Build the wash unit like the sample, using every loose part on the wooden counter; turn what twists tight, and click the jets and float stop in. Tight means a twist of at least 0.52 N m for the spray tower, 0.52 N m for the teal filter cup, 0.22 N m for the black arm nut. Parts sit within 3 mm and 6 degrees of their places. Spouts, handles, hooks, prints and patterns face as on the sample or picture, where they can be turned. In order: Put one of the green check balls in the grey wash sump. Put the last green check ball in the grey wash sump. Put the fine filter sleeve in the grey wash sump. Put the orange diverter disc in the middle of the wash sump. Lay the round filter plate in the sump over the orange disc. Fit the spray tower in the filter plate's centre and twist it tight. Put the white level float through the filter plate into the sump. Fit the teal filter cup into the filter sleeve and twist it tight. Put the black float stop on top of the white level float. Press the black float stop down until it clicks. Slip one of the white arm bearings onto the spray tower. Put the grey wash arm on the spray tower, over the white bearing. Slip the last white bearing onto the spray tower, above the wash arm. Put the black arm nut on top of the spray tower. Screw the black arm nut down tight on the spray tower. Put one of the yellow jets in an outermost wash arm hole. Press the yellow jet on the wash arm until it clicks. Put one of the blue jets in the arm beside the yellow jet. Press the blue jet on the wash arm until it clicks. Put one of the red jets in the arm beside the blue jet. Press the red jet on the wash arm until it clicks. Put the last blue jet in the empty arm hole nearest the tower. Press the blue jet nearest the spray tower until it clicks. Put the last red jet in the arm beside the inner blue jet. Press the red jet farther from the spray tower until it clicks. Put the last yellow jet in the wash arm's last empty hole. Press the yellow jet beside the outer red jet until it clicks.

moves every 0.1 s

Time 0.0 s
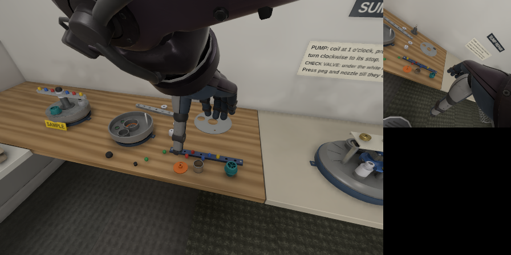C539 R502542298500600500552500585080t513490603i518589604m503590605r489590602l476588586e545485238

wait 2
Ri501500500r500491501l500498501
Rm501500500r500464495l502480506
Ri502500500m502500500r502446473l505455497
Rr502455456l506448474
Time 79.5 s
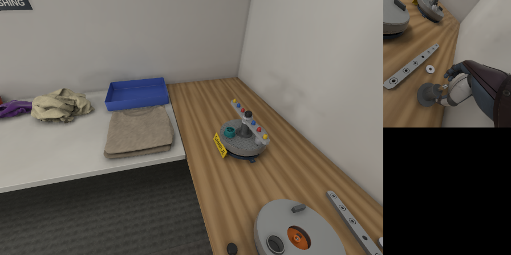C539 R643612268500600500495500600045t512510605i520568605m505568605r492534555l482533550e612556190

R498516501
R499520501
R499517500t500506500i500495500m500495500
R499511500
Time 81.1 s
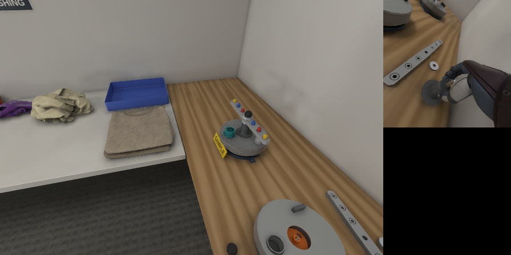C539 R643619268500600500494500600025t513520604i520558605m505558605r492534552l483533547e612558191

R499484500r500500498
R499490500
Rr500500498l500500498
Rt502517495i499491498m499491497r500500498
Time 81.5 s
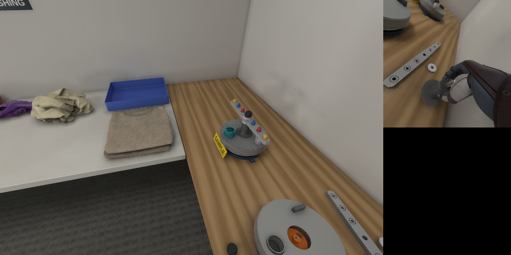C539 R643615268500600500494500600025t513520604i520558605m505558605r492534550l483533545e612557190

Rt502519494i498489497r500500498l500500498
Rt502521493i498488497m500489496r500501498l500501499
Rl500501499
hold
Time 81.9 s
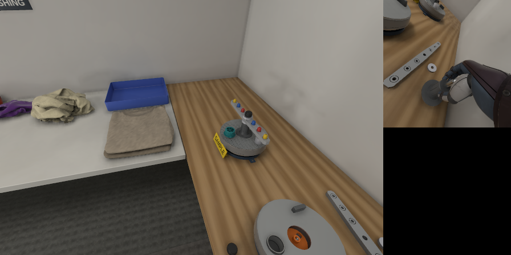C539 R643615268500600500494500600024t513521604i520557605m506557605r492534548l482534544e612557190

Rr500501499l500501499
R499498500
R499495500
R499490500e500488501
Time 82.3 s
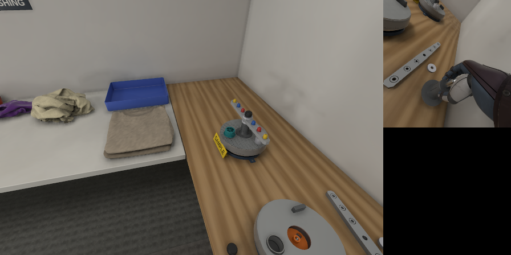C539 R643615268500600500494500600024t513521604i520557605m506557605r492535548l482535543e612557190

R499483500r499501499e500480501
R499476501e500475501
R498472500e500475500
R498470500e500474499
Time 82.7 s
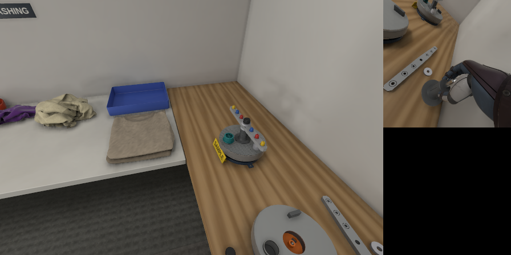C539 R643614268500600500494500600024t513521604i520557605m506557605r491536547l482535543e612557190

R499471500e500475499
R499474500e500476500
R499476500e500476500
R499475501e500476500
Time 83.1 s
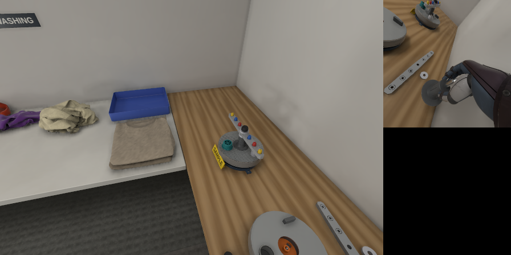C539 R643614268500600500494500600024t513521604i520557605m506557605r491536547l482535543e612557190

R498475501e500476500
R498476500e500476500
R499475500e500475500
R499475500e500475500
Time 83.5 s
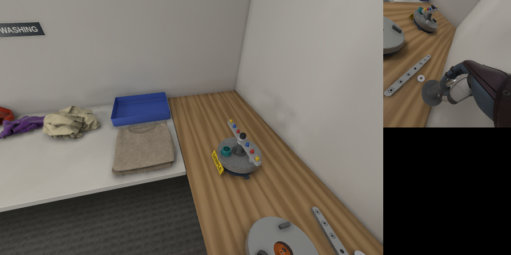C539 R643614268500600500494500600024t513521604i520557605m506557605r491536547l482535543e612557190

R499476500e500476500
R498480500e500478500
R499485500e500481501
R498492500
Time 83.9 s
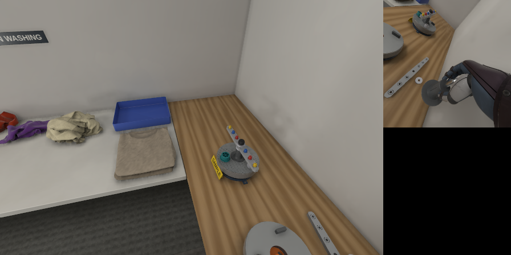C539 R643615268500600500494500600024t513521604i520557605m506557605r491536547l482535543e612557190

hold
hold
hold
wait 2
R499499500 B500502496
